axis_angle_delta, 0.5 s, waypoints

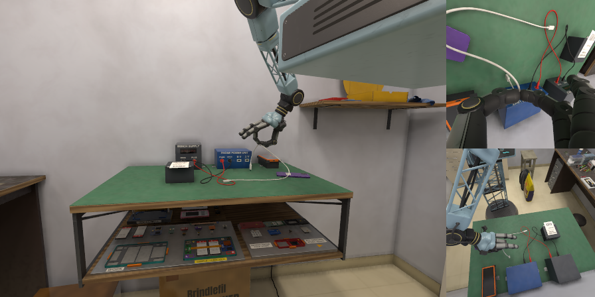R 789 -134 974, 30 45 -84, 10 86 50, 0, tips 0 -13 158, 30 98 175, 0 7 162, -30 98 175. Camera -81 423 1076, 92 -38 -12, -38 -92 1

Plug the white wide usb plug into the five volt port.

position: 0.3 0.2 0.1; rotation: 0.59 -0.68 0.43 0.6; thumb: 0.0 0.3 -0.2; index: 0.0 0.3 -0.2; middle: 0.0 -0.7 -0.4; ring: 0.0 0.4 -0.2
